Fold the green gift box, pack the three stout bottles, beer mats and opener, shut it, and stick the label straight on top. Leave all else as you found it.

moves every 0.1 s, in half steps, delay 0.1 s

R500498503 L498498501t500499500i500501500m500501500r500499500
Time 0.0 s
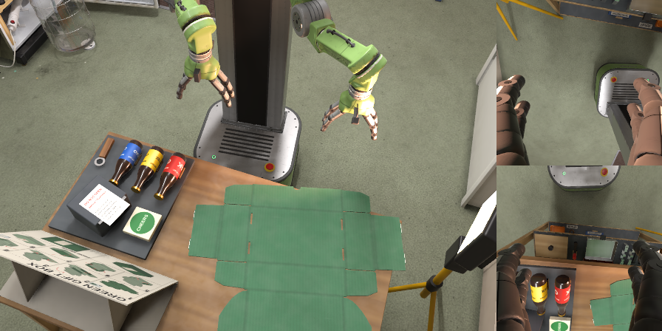C556 R468745473500600500597500478126t518426647i518574647m482574647r482426647e450711542 L574764457500600500402500522126t518574647i518426647m482426647r482574647e546720526

R486498493497500500500t500506500i500494500m500494500r500506500 L482492479500524500500t500494500i500506500m500506500r500494500
R469498479494500500500t500512500i500489500m500489500r500511500 L457484445498562501500t500488500i500512500m500512500r500488500
R458498470494500500500i500489500m500489500r500511500 L444478430497586500500t500489500i500512500m500512500r500488500
R453498467493500501500t500509499i500489499m500489499r500511499 L441478435497594500500t500491500i500511500m500511500r500489500
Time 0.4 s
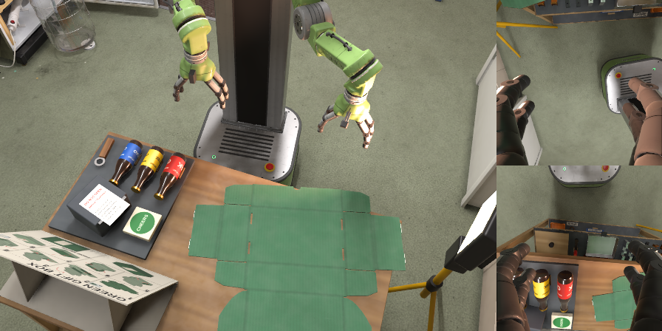C556 R464745470500600498597499478115t518435647i518566647m482566647r482434647e449711542 L568762449500600499413500550115t518565647i518435647m482435647r482565647e546720522

R452496473492500499500t500506500i500489500m500489500r500511500 L444478454496594501500t500494500i500511500m500511500r500489500e495490467
R451496477490500501500t500505500i500489500m500489500r500511500 L448476471493592501500t500495500i500511500m500511500r500489500e493486482
R450496482490500501500t500506500i500495500m500495500r500505500 L450474482493592501500t500495500i500511500m500511500r500489500e491486492
R449496484490500501500t500507500i500496500m500496500r500504500 L451476484492592499500t500493500i500511500m500511500r500489500
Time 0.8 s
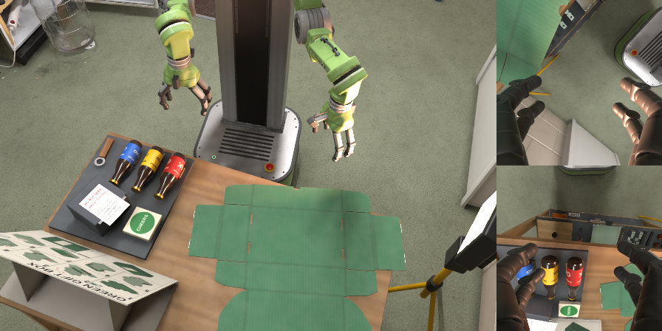C556 R452745462501600491598497478092t518444647i518552647m482552647r482448647e447714538 L555757439499600497475503597091t518556647i518449647m482449647r482551647e545717514

R448496487490500501500t500508500i500496500m500496500r500504500 L454476484490592498500t500492500i500511500m500511500r500489500
R445498489490500501500t500500501i500492500m500492500r500508500 L454478487489592499500t500492500i500504500m500504500r500496500
R445496492490502501500t500513500i500473497m500473497r500527497 L454478493487592498500t500491500i500504500m500504500r500496500e493500504
R445494498489500502500t500501500i500499500m500499500r500501500 L456478498486592496500t500491500i500502500m500502500r500498500e492496507
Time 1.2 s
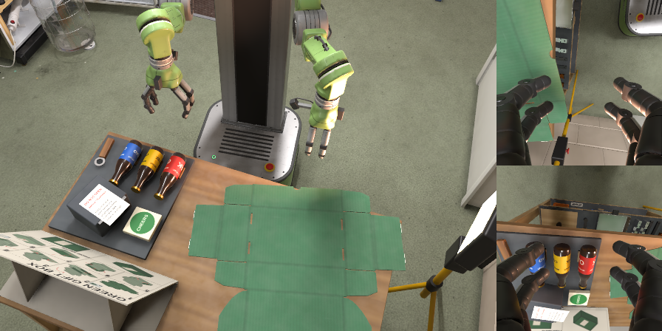C556 R442744459501599485598496478082t518449647i518547647m482547647r482453647e445716538 L546752435496600491535510593074t518548647i518458647m482458647r482542647e544718513

R444494503489500502500t500503499i500499500m500499500r500501500 L459478501485592495500t500498500i500509499m500509499r500491499
R444496506490500501500t500496500i500513501m500513501r500487501 L459478504483590493500t500485498i500528494m500528494r500472494
R444496506490500501500t500499500 L459476504481590490500t500499500i500502500m500502500r500498500
R444498506489500502500 L459478504480590489500t500499500i500493501m500493501r500507501
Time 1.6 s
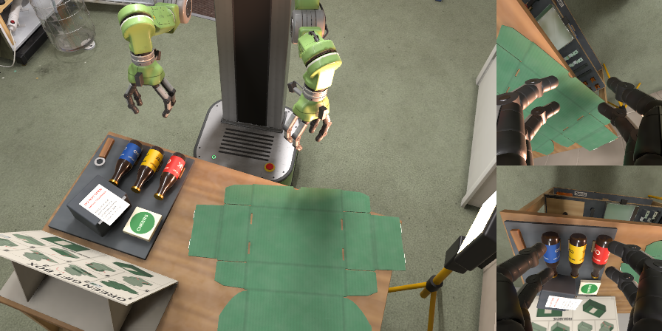C556 R428743459501597476598494479077t518452647i518546647m482546647r482454647e442720540 L535747435492598481590515540043t518535646i518475644m482475644r482525644e542720516

R446496508489500502500 L459480504478590487500
R444496509489502502500 L460480506475590487500
R460496509492502499500 L470484505481566490500
R483498504496500501500 L487492503492530497500
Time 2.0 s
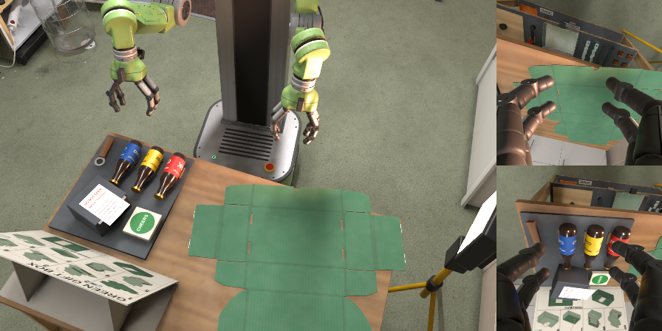C556 R418743460500595469597493479079t518452647i518547647m482547647r482453647e441722542 L528743435487595472598508483063t518539647i518461647m482461647r482539647e541724517

Re501494504
hold
R501498502 L501498502500498500500
hold
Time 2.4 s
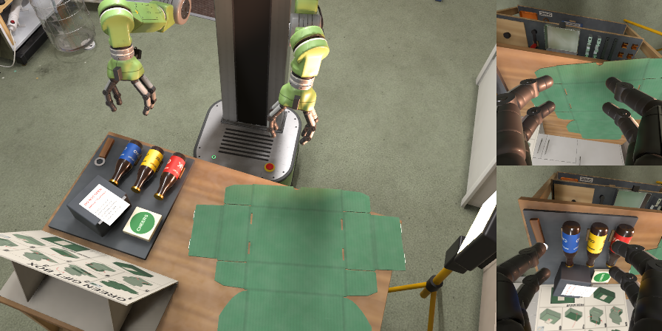C556 R417743460500595468598493479079t518452647i518547647m482547647r482453647e441721543 L527743435486595471597507477063t518539647i518460647m482460647r482540647e541725518

hold
hold
hold
R501498504 L501498504
hold
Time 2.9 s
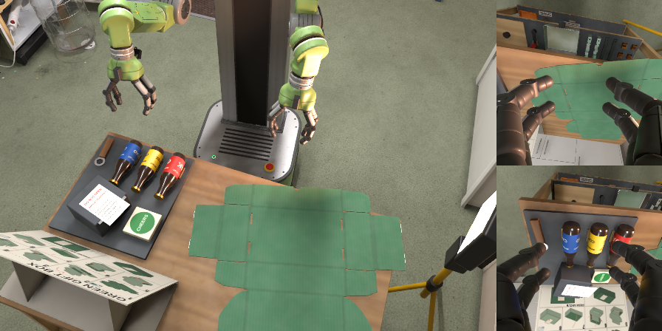C556 R417743460499595468598494479079t518452647i518547647m482547647r482453647e441721543 L527743435486595471597507477063t518539647i518460647m482460647r482540647e541725518

hold
hold
B500501500
B502506499
L501500502 B505514497
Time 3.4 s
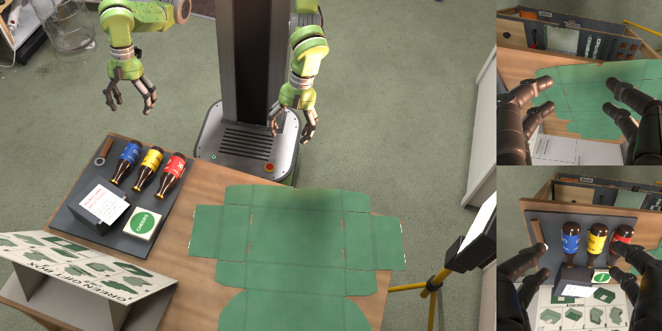C556 R417743461500595468598493479079t518452647i518547647m482547647r482453647e441721543 L527743436486595471597507477063t518539647i518460647m482460647r482540647e541725518

B509525494
B513534492
B516543490
B519550489
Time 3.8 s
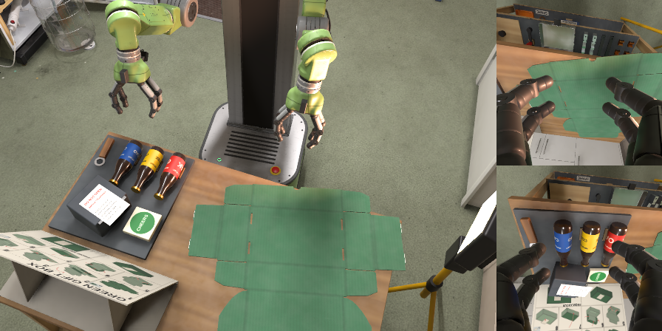C556 R423743457499595468597493477079t518452647i518547647m482547647r482453647e449721538 L533742430486595471597507475063t518539647i518460647m482460647r482540647e549725512

B521555488
B522559487
B523562486
B524564485
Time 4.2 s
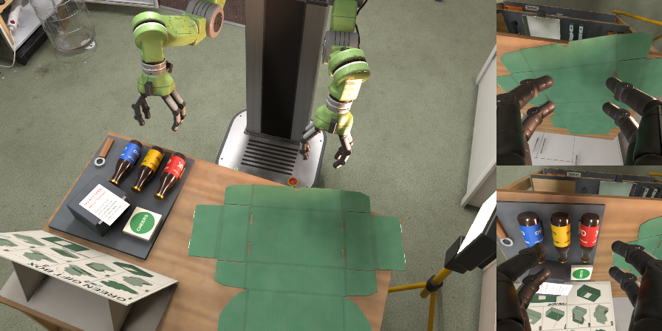C556 R443743443498595468596493473079t518452647i518547647m482547647r482453647e475721523 L551743412485595472596507471063t518539647i518460647m482460647r482540647e573725491

B524563486
B523561486
B521557487
B519552488
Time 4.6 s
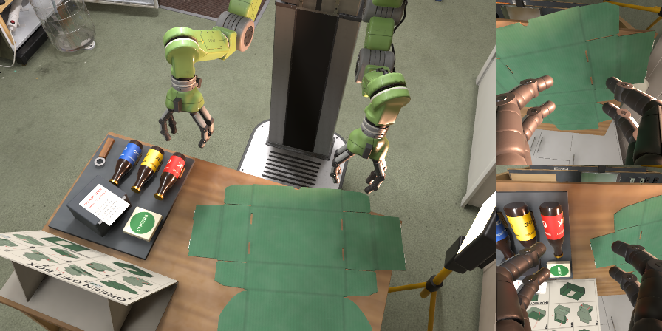C556 R460743431496595469595494470079t518452647i518547647m482547647r482453647e492721511 L567743396484595473594507468063t518539647i518460647m482460647r482540647e589725477

B517545490
B514538491
B511529493
B507519496
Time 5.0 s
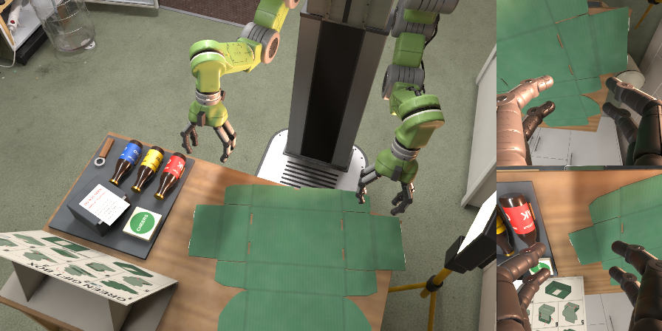C556 R475743420495595469594494466079t518452647i518547647m482547647r482453647e510721498 L581743381483595474593507464063t518539647i518460647m482460647r482540647e606725460

B503509498
hold
R497500505499500498500
hold
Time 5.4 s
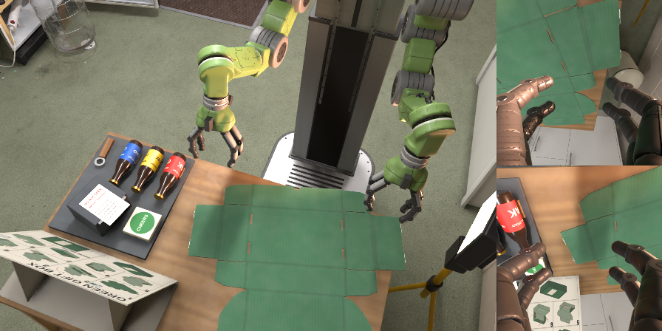C556 R477743418495595469594494466079t518452647i518547647m482547647r482453647e512721497 L582743379483595474593507464063t518539647i518460647m482460647r482540647e608725459

hold
hold
R503498500
hold
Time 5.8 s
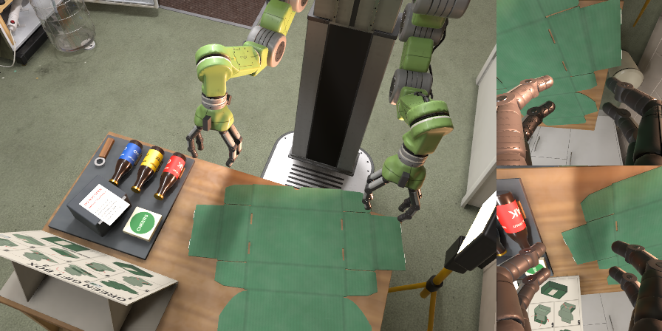C556 R477743418496595469594493466079t518452647i518547647m482547647r482453647e512722497 L582743379483595474593507464063t518539647i518460647m482460647r482540647e607725458

hold
hold
R503522452497502500500 L494520481498500501500
R506544400494506500500 L488544462498500504500
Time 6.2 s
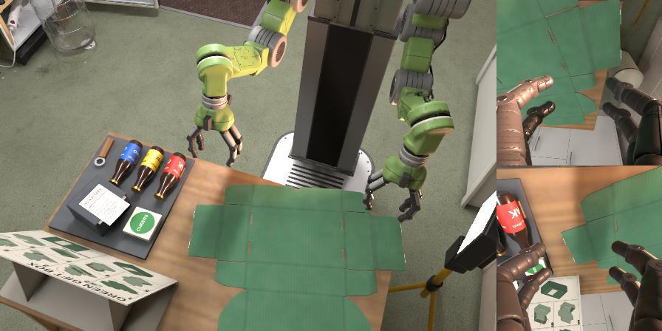C556 R477743418496595469594493466079t518452647i518547647m482547647r482453647e512721497 L582743379483595474593507464063t518539647i518460647m482460647r482540647e608725458

R507552377494508500500 L486556451498500504500
R507550377494508500500 L486554451497500505500
R508548381492506499500 L487552455497500505500
R508548384490506501500 L489550460497502505500
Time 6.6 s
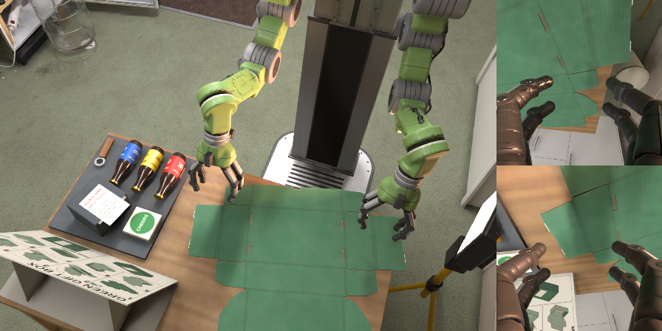C556 R478754394495594467592492462079t518452647i518547647m482548647r482453647e508725481 L579753369480594473593509464063t518540647i518460647m482460647r482540647e607730453

R508548384490508501500 L489550460494500505500
R507548383489508499500 L487550455494500505500
R508550381489508499500 L486552454497500505500
R508546390492506499500 L487548458497500505500
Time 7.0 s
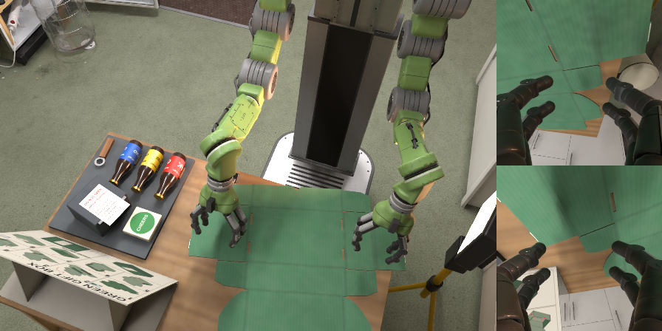C556 R480766366493592462589489457079t518452647i518548647m482548647r482452647e505721460 L576766358476593471592512463063t518540647i518460647m482460647r482540647e606733447

R506526431493504501500 L492530475
R503504479 L498508494
hold
R500494506497500500500
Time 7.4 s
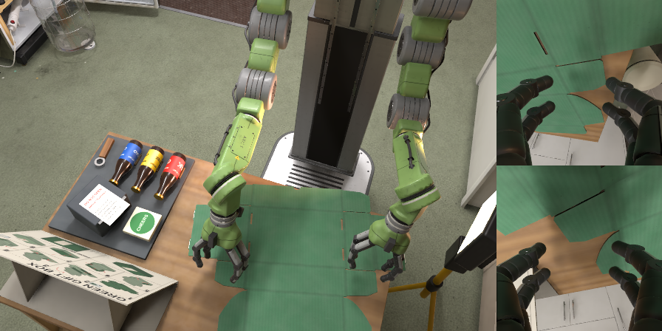C556 R481772353492592461588488455079t518452647i518548647m482548647r482452647e505718454 L575772353474592471592514463063t518540647i518460647m482460647r482540647e605733446

hold
hold
R499502496 L500502497
L499500498
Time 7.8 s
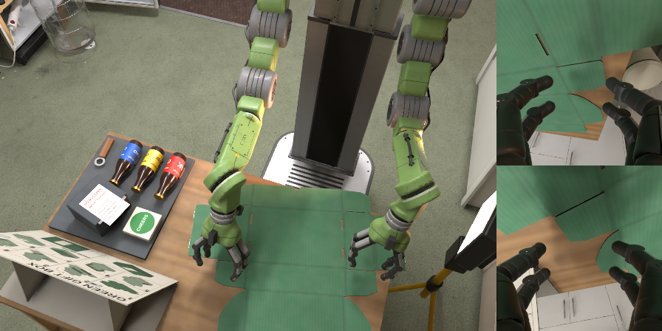C556 R481771354492591460588488455079t518452647i518548647m482548647r482452647e505718454 L575771353474592470592514463063t518540647i518460647m482460647r482540647e605733446

hold
L500498503
R500498503
hold
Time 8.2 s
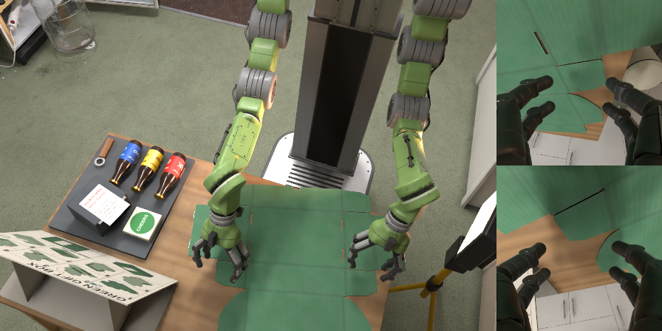C556 R481771353492591460588488455079t518452647i518548647m482548647r482452647e505718453 L575772353474592470592514463063t518540647i518460647m482460647r482540647e605733445

R503518500 L503518500
R509552498 L506552498
R511562498500498500500 L506562498
R508542501 L503544500
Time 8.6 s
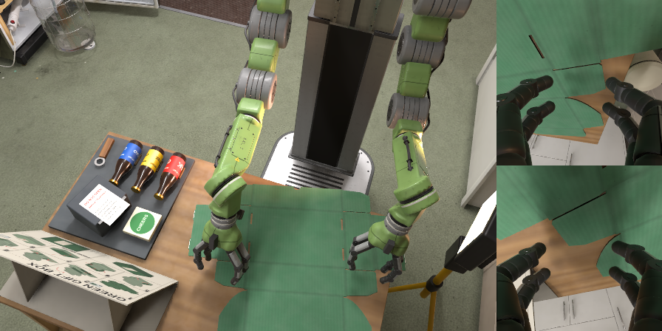C556 R482777353492591460588488455079t518452647i518548647m482548647r482452647e505718453 L575777352474592470592514463063t518540647i518460647m482460647r482540647e606734446

R508520509 L498520507
R513510515 L490512516
R510510526 L482510513t501501500
R496510541t501500500 L472510501t501499500
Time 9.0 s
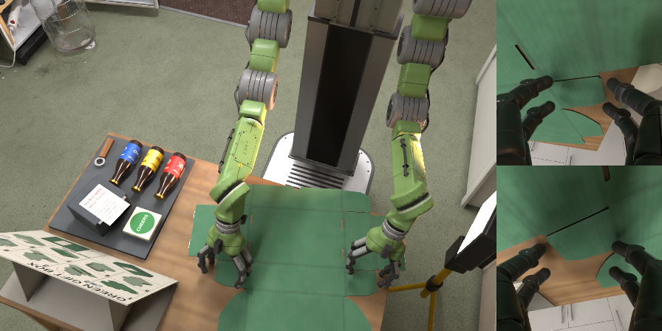C556 R484782353492591459589488456080t518452647i518548647m482548647r482452647e506720454 L575782353475592469592513463065t518541647i518460647m482460647r482540647e606735447

R484510551 L465510491
R479510552 L461510486t501496501
R479510552t501497500 L463510485t501495501
R481510554t501496500 L463510485
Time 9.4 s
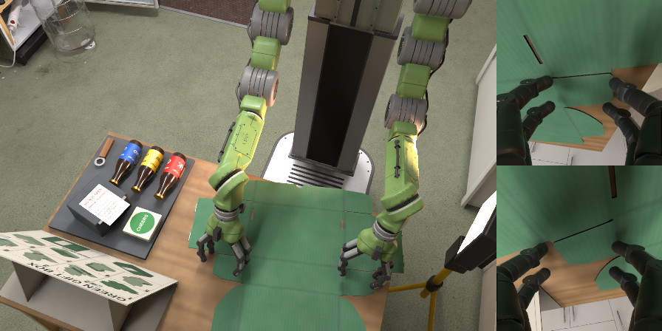C556 R481782363492591459589488456077t518455647i518548647m482548647r482452647e506727464 L568782350476592469592512463067t519543646i518460647m482460647r482540647e602734443

R482510555t502495500 L463512487t500494501
R482510555 L463512487
R486510544t502494500 L468512491501500504500t500494500
R493510525 Lt500495500
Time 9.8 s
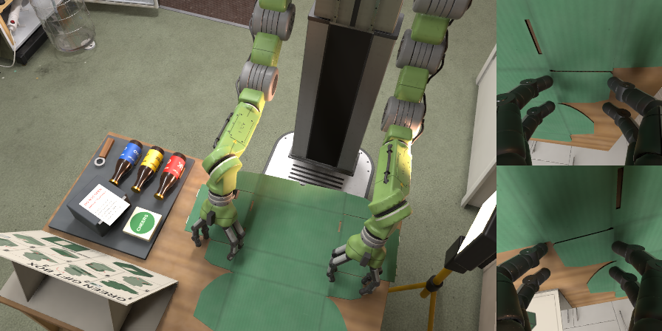C556 R477782374492591459589488456077t519454646i518548647m482548647r482452647e507731473 L561782347476592469592512463064t519541647i518460647m482460647r482540647e599732438

Rt501494500
Rt501494500
Rt501493500 L495510504
R500510506 B496499500
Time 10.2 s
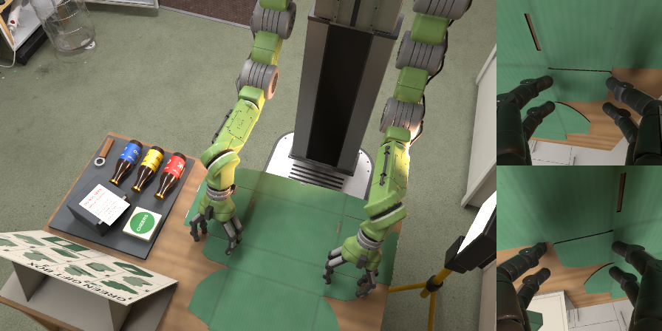C556 R477782375492591459589488456078t519454646i518548647m482548647r482452647e507731473 L560782346476592469592512463063t519539647i518460647m482460647r482540647e599732438

Lt500497500 B484495500
B469491500
B458488500
B455487500
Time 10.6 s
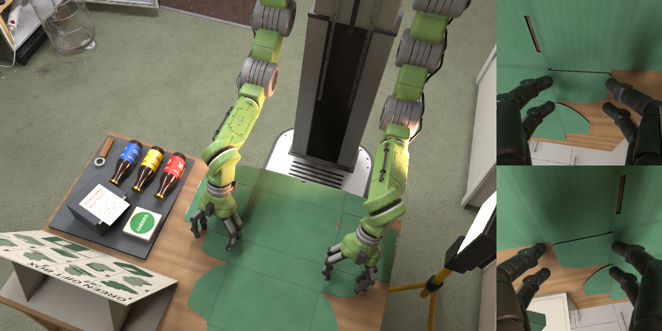C556 R477782380491591460589489456080t518452646i518548647m482548647r482452647e507730480 L560782351476592469592512463062t517538646i518460647m482460647r482540647e600731445

Rt501496501 Lt501500501 B461488500
Lt501501501 B476493500
Rt500499501 Lt501502501
Rt500501500 Lt501502500
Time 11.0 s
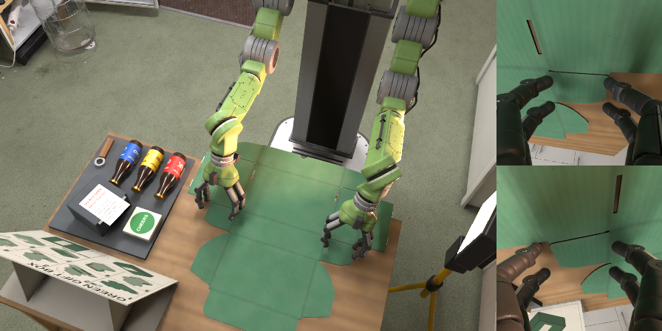C556 R478781401492591459589488456084t519448647i518548647m482548647r482452647e508731497 L561781372475592469592513463061t518537647i518460647m482460647r482540647e601732462

Lt500503500
Rt500504500
Rt500506501 Lt500508501
Rt500508501 Lt500509502
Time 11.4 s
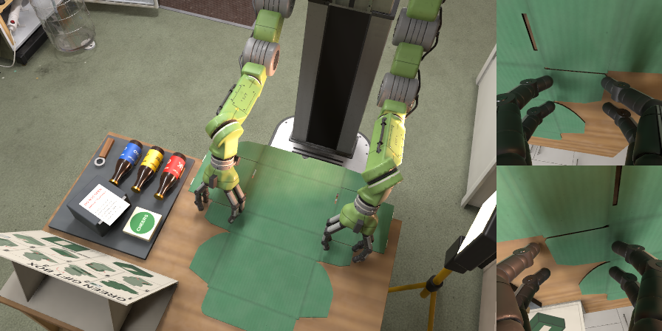C556 R478782399491591460589490455086t519446646i518548647m482548647r482452647e508731496 L561782369475592470592513463058t519534646i518460647m482460647r482540647e601732461

Rt500508501 Lt500509501
Rt500508501 Lt500509501
Rt500508501 Lt500509501
Rt500509501 Lt500510501
R510492502503500500500t500509500 L500492497
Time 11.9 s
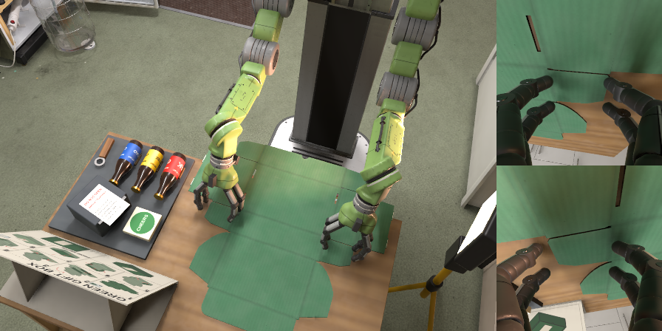C556 R478782399491591460589489455083t518449647i518548647m482548647r482452647e508731497 L561782370475592469592513463060t518537646i518460647m482460647r482540647e601732462

R529472506507498499500 L499470490502498506500t500511501
R552462513510496496500t500501500 L500456482505496514500t500503500
R576474529514494495500t500496500 L503460482506496522500t500496500
R591490543520494496500 L503474482508496525500t500494500
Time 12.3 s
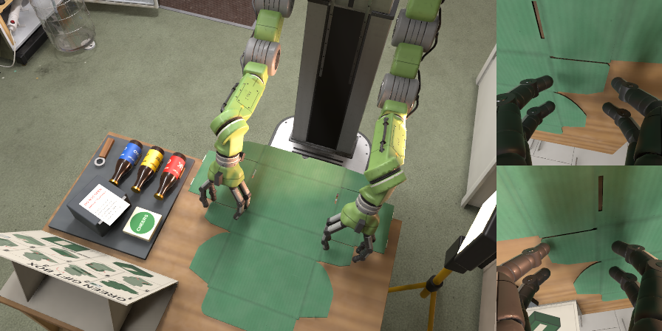C556 R486777401492594466590492456075t518456647i518548647m482548647r482452647e512730497 L561776367469591471592520466070t518546647i518460647m482460647r482540647e602729458

R596498546523494496500 L501484480510496526500t500495500
R595500545524492495500t500498500 L499486477509494529500
R593502543524492495500 L500488476509494529500
R595502542524492495500 L502488477511494528500
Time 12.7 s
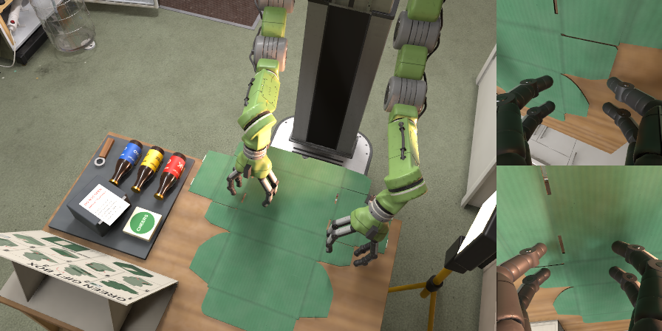C556 R506777411496598481592496460079t518453647i518548647m482548647r482452647e517729499 L560772362453585476587540471064t518541647i518460647m482460647r482540647e605726452

R596500543524492495500 L501488480511494528500
R595506542523494496500 L501488480508494527500
R592522536516496497500 L500486479508494527500
R575532525509496498500 L500488479509494529500
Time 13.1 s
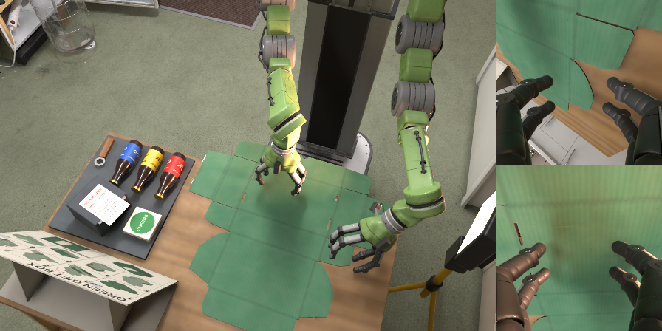C556 R526778420499600497593500464079t518452647i518548647m482548647r482452647e523728499 L560770357437575479577559478064t518541647i518460647m482460647r482540647e608723446

R539530511506498498500 L500488479508494527500
R511524504 L500488479510494526500
R498518501 L497488479510494526500
R497518505496500501500 L497490481507494523500
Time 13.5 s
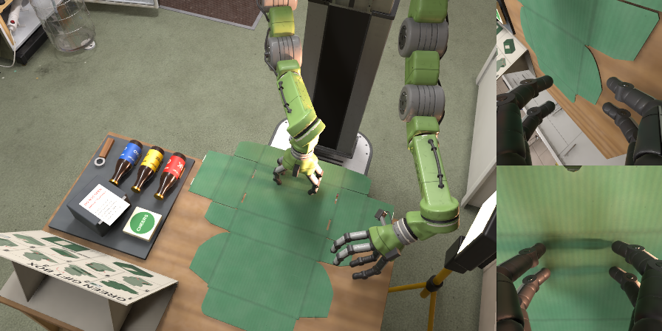C556 R534784422500600500594500465079t518452647i518547647m482547647r482452647e525729498 L560767352423562481564576486064t518541647i518460647m482460647r482540647e611719440

R498518507488500505500i500501500m500501500 L492498491503496513500
R498518507484500506500 L488506495
R498518507482500507500m500502500 L483508496
R498520507481500509500i500502500 L485506495
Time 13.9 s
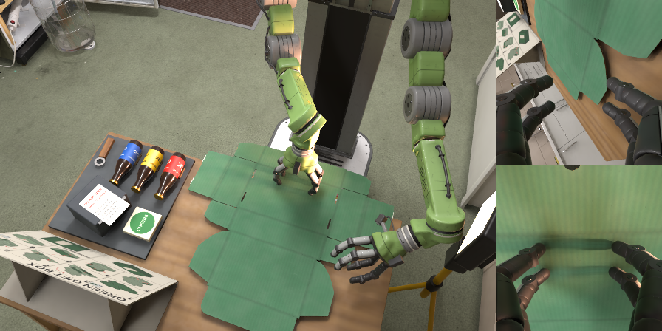C556 R534784422498600492594499465079t518452647i518547646m482547647r482452646e525731503 L558766350419555481558581490064t518541647i518460647m482460647r482540647e611718437

R497520505481500509500t500500499 L486508496
R497518505485500507500 L487508498
R495518504493500504500i500502501 L492504497500500500500
hold
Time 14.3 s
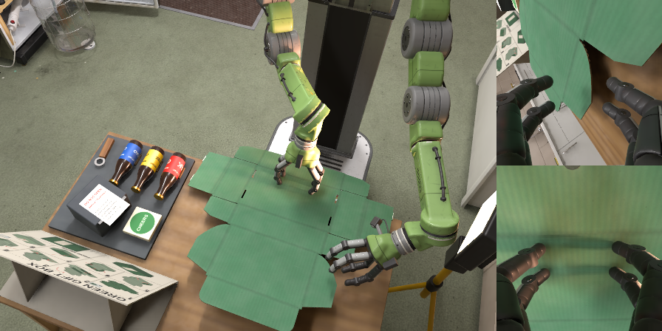C556 R535785423492597477594500465080t518452646i518548646m482547646r482452646e525735512 L555768349419555481558581489064t518541647i518460647m482460647r482540647e610716435

Rr500499501 L500500500
Rm500502500
Ri500502501 L490504498
L464520495
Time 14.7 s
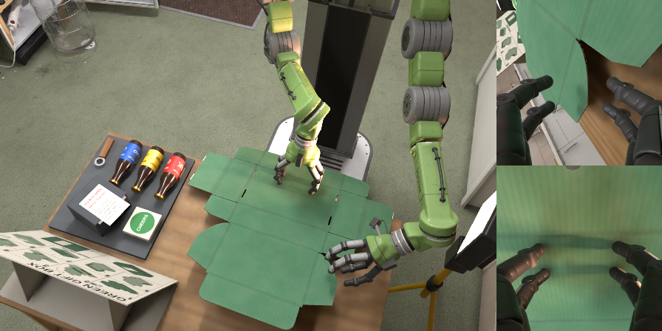C556 R534785423492597477594500465080t518452646i518548646m482548646r482453646e525735512 L555768349419555481558581490064t518541647i518460647m482460647r482540647e609716435

Rm500502501 L445528492500502500500
R496516501 L448518495
Rr500498502 L458500497
L464492502
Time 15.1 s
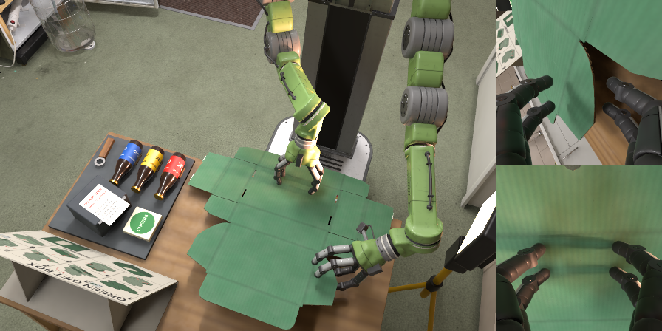C556 R534785423492597477594499465080t518452646i518548646m482548647r482452646e525735512 L545772347418555482557581489064t518541647i518460647m482460647r482540647e604711430

R496510498i500502501m500503500 L473492502499500498500
R489492491 L486498502494502500500
R478478474493500504500 L494502500492506499500
R459470450474502510500m500499500r500500499 L498504504492508499500
